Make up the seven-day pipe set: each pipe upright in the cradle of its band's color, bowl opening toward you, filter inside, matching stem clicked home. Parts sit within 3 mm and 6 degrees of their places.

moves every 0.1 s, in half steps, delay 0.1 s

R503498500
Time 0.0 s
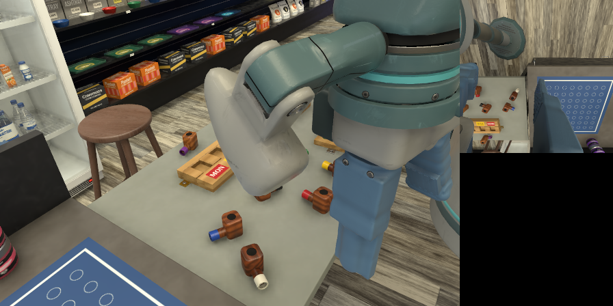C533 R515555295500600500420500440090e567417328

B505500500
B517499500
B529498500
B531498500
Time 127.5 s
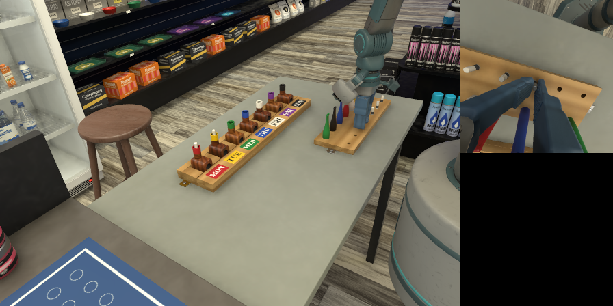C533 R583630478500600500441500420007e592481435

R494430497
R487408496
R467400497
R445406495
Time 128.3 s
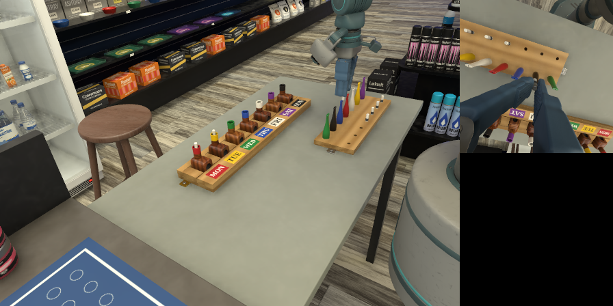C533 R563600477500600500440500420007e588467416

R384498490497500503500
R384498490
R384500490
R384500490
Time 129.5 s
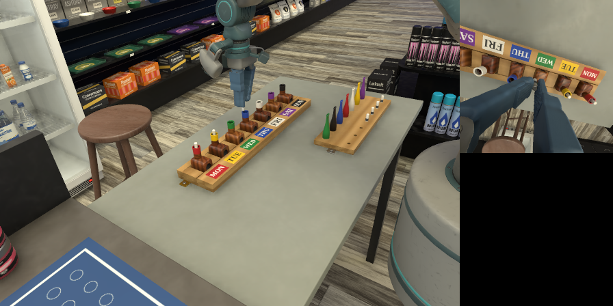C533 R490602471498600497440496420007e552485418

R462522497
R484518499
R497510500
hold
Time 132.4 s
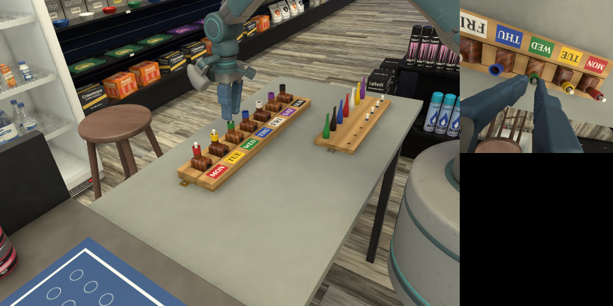C533 R483609471497600497441495420016e545493421

R588474514
R602488517501500499500
R608496519
R610498518
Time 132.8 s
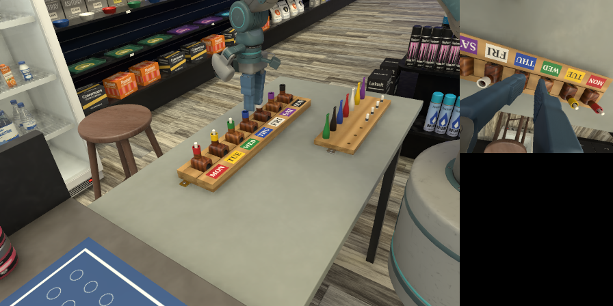C533 R502606474497600497441496420021e555484420

R610496518501500499500
R608496516
R608496516
R608498516501500496500
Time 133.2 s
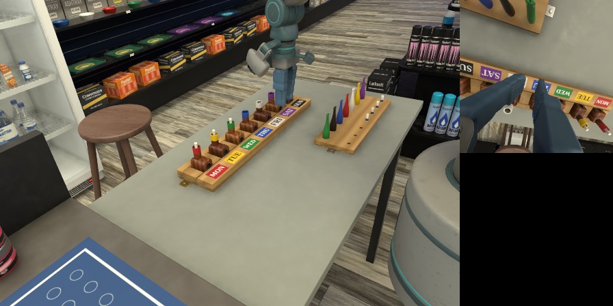C533 R525606477497600498441496420021e567478421

R608498516
R608496516
R608496516
R607496518
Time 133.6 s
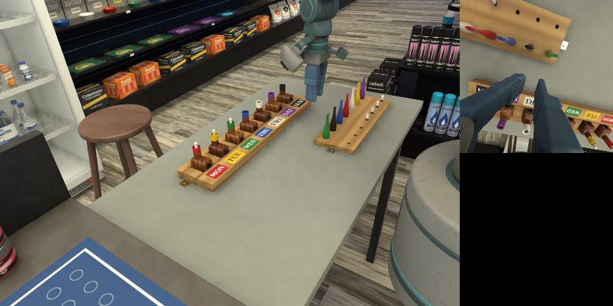C533 R548605481498600498441497420021e578474422

R605498516503500497500
R607498515
R607502515
R602512517
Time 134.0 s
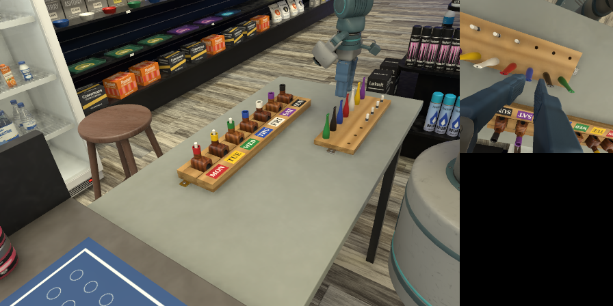C533 R571605485498600499441498420021e589471423

R588534514501500496500
R571554512
R544562506
R521558501
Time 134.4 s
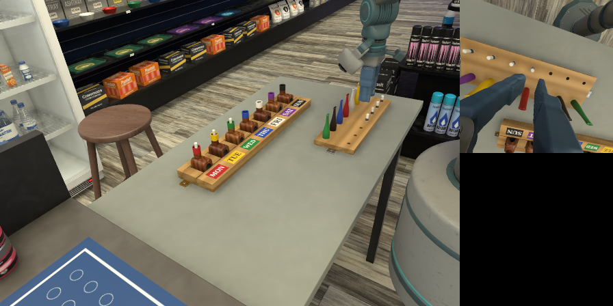C533 R589614488499600499441499420021e597474429

R507542496
R503524497
R501508499
hold
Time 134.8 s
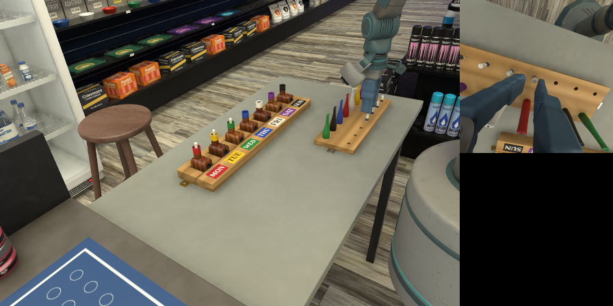C533 R590622489500600499441500419021e598480435

R500498497
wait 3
R497496497
R496496496
R497498494
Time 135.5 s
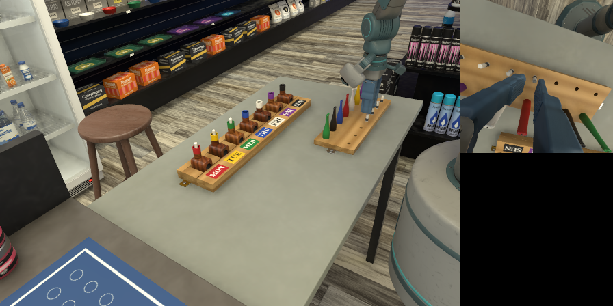C533 R590623489500600500441500420021e598480435

hold
hold
hold
R499508499
R500520497
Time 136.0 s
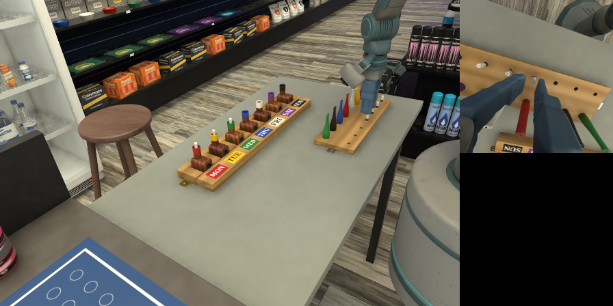C533 R590623488500600500441500420021e598480435

R500528497
R500526497
R500518497
R501508499
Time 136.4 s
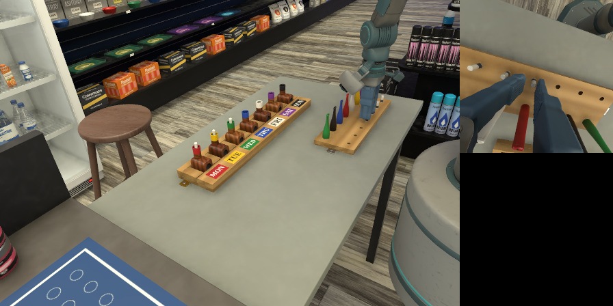C533 R590628488500600499441500420021e597483439

hold
hold
R500498497500500500479
hold
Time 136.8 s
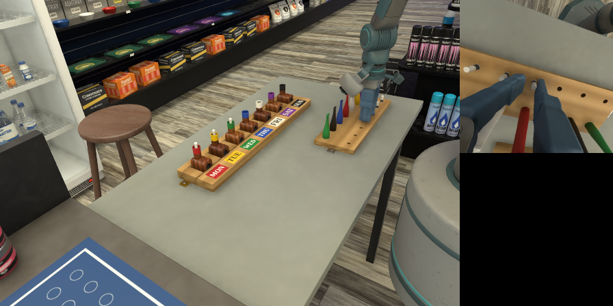C533 R590630488500600500441500420021e597484440

hold
hold
hold
hold
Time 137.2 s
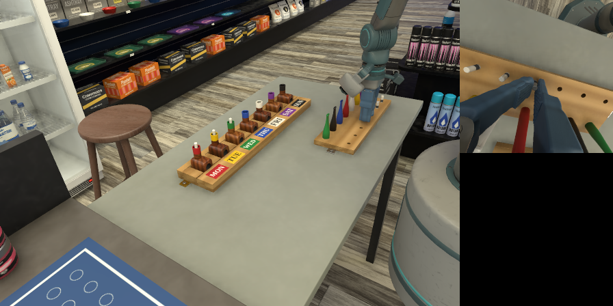C533 R590630489500600500441500420007e597484440

R499482499
R497462497
R494434497
R489412498
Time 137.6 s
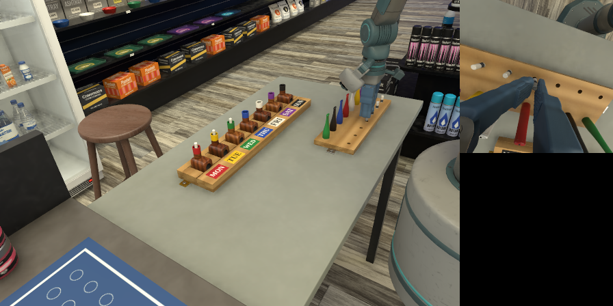C533 R590625488500600500441500420007e597482438

R472402498
R449406496
R425426495499500501500
R405448496
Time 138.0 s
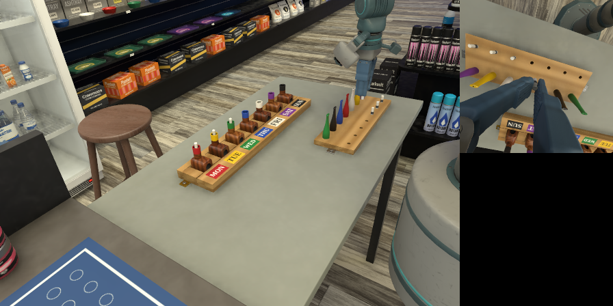C533 R582605488500600500441500420007e596472426

R394470496
R389486495499500501500
R389496495497500503500
R389500495
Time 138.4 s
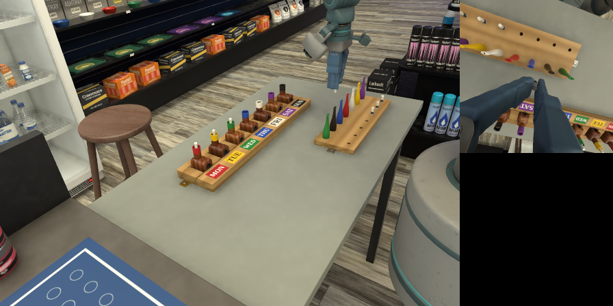C533 R560600488500600499440499420007e587471422

R389500495
R388500494500500503500
R388500494
R388500497
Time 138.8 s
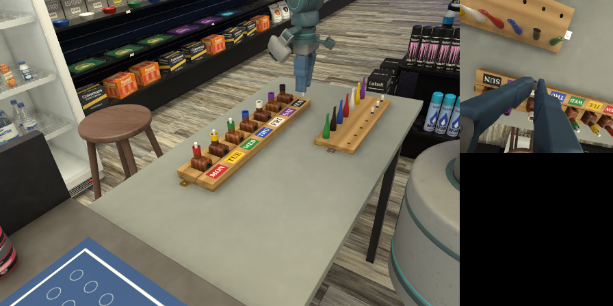C533 R536600487499600498440498420007e575476424

R388502497497500503500
R389502495
R394502496
R399506496500500503500
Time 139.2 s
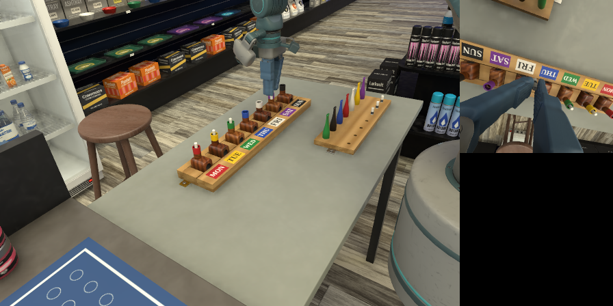C533 R512601487499600497440497420007e563484426

R416514496
R438520496
R463520498
R486516500
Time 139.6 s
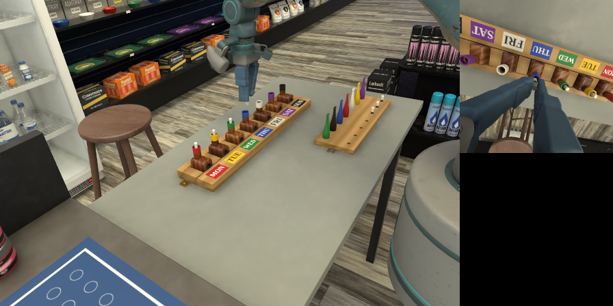C533 R495605486498600496440496420007e553492427

R499510499
hold
hold
hold
hold
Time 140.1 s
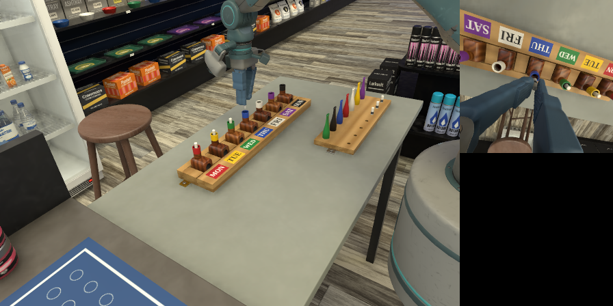C533 R494607486498600497440496420007e551494428

hold
R504496501
hold
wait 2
R501502496501500501500
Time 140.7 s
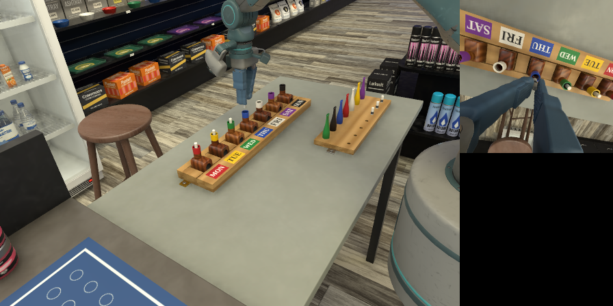C533 R494607487498600497440496420007e551494428

R501504496503500503500
R501508496
R503512497
R501518499
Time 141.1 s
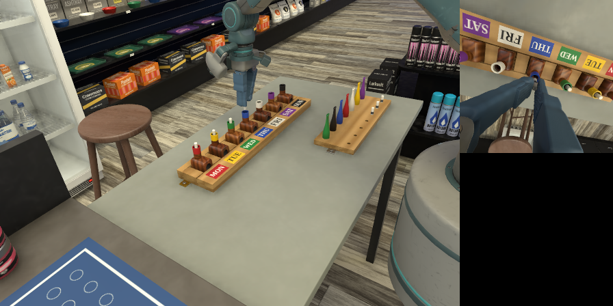C533 R494608486497600498441496420007e552494428

R501518499
R501518499
R503514497500500500510
R503508497500500500509
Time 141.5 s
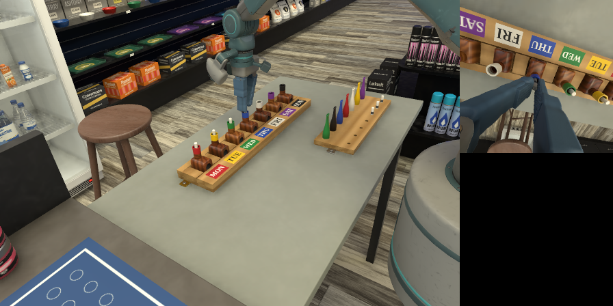C533 R494613486497600498441496420007e551496429

R500500497
hold
hold
hold
